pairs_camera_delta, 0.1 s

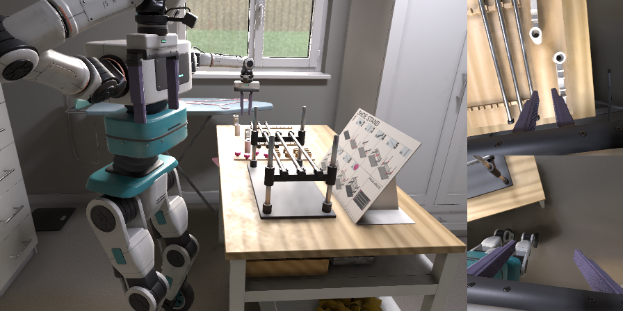R -173 -103 771, -2 93 36, -34 34 -88, 128. L 65 -228 1798, -2 93 36, -100 0 -4, 28. Base. Camera 553, 2 -93 -36

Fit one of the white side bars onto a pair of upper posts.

R: position x=+0 y=+0 z=+0 | L: position x=-22 y=-6 z=+8 grip=+12
